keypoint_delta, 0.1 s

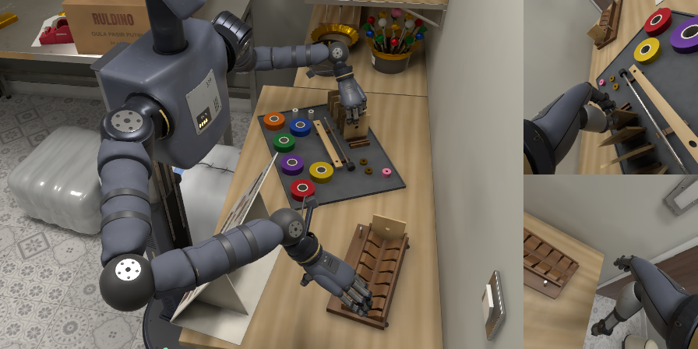R 115 959 618, 0 100 0, 92 0 -38, 96, tips 15 -23 117, 21 117 118, 4 118 119, -12 118 115, -28 114 95. L 249 1072 1362, 17 98 5, -23 -1 97, 0, tips 15 -39 124, 24 -55 125, 6 -54 126, -10 -40 63, -21 -39 56. Base. Camera 1170, -3 69 72, 100 4 0

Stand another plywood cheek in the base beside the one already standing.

R500500500t500500500i500499500m500500500l499501499 L500465486501501496498501504t502485494i499507497m499508496r500500498l500499498
